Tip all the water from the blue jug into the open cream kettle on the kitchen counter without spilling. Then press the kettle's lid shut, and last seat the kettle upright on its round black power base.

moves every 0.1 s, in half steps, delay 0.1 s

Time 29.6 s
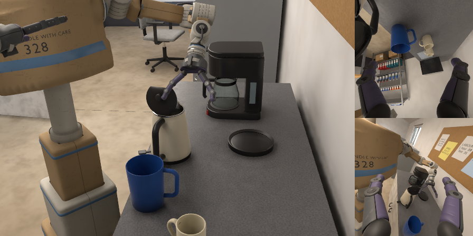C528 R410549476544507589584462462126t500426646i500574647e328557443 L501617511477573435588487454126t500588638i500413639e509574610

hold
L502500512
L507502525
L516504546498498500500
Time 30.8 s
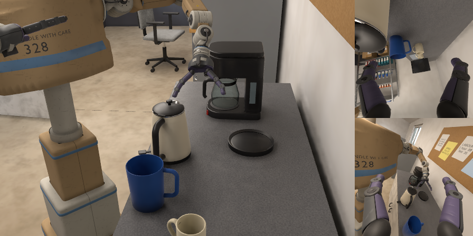C528 R410549476544507590584462462126t500426646i500574647e328556443 L511626537488565425595486473126t500588638i500413639e501552637

L510538539488482501500
L503532524492486500500
L498524511496492499500
L496516503
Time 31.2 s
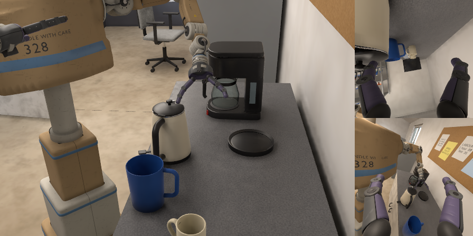C528 R410549476544507590584462462126t500426646i500574647e328556443 L514635546499559419598485488126t500588638i500413639e501551638

L496508501
L496508501
L496504503
L495492505499498496500i500501500
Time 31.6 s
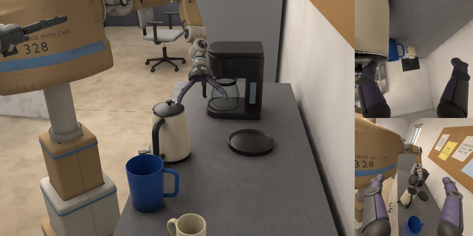C528 R410549476544507590584462462126t500426646i500574647e328556443 L514636546498558419598487488126t500588638i500412638e501552638

L492476510497496496500
L480456523494492499500
L467450540489486504500
L448460552484480510500
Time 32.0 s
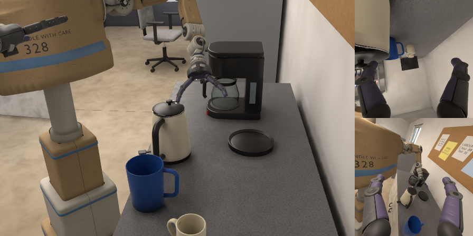C528 R411549476544507590584462462126t500426646i500574647e328556443 L513632548501557418599487492126t500588638i500414638e500547638

L432480555482474510500
L422506547481470508500
L416528536481470506500
L415546524480470502500
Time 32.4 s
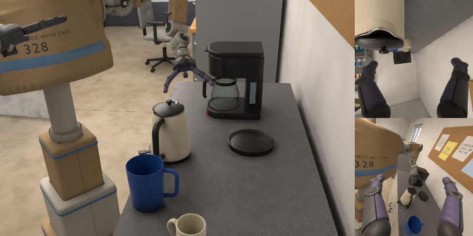C528 R410549476544507590584462462126t500426646i500574647e328556443 L499629559515547413599493514126t500588638i500413638e499549640

L415556516482468500500
L417560505485466499500
L426558497487466497500e423676502
L434552489487466497500e392652510
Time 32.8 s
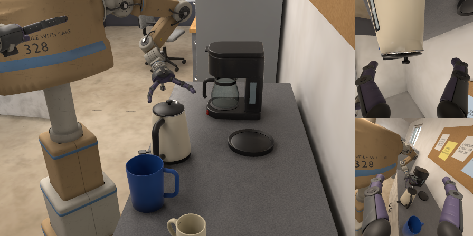C528 R410549476544507590584462462126t500426646i500574647e328556443 L484640562535537414593496536126t500588638i500413638e490584641

L446544485487464495500e371624517
L458536484489464494500e366598512
L470528484491464494500e371580500
L479520480491464496500e379566489
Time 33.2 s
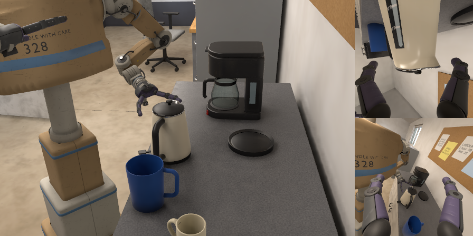C528 R410549476544507590584462462126t500426646i500574647e328556443 L475649560554528421583497556126t500588638i500413638e470602644

L487512478491466496500e387554477
L494504479491466496500e397542468
L498498482493468495500e411534464
L501494487495476497500e432524469
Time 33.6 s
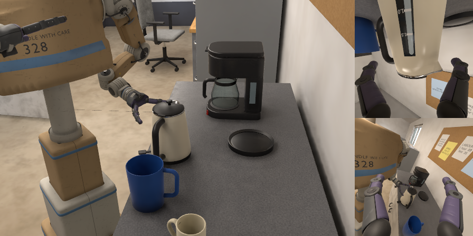C528 R410549476544507590584462462126t500426646i500574647e328556443 L473652555575520438564499577126t500588638i500413638e442616638

L502494491495484497500e457514480
Le480506490
L500498502500498500500
hold
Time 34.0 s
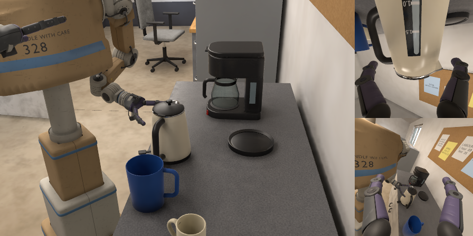C528 R410549476544507590584462461126t500426646i500574647e328556443 L473651553582517445556500583126t500588638i500413638e436618635

hold
hold
hold
L500498502
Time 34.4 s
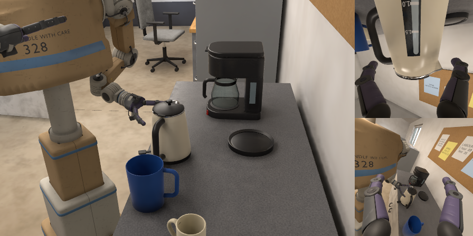C528 R410549476544507590584462461126t500426646i500574647e328556443 L473651553582518445556500583126t500588638i500413638e436618635

L503498504
hold
hold
hold
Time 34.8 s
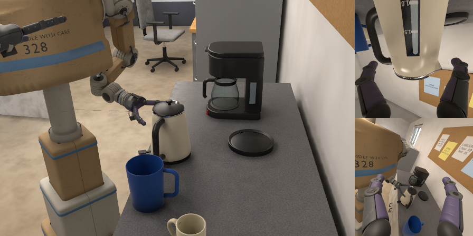C528 R410549476544507590584462461126t500426646i500574647e328556443 L474651553582518445556500583126t500588638i500413638e436617635

L502500500500498500500t500495504i500503503
L507500496500496500500e488502492
L514502491500492502500t500495504i500504503e481504488
L518504486500490502500t500497501e478508482
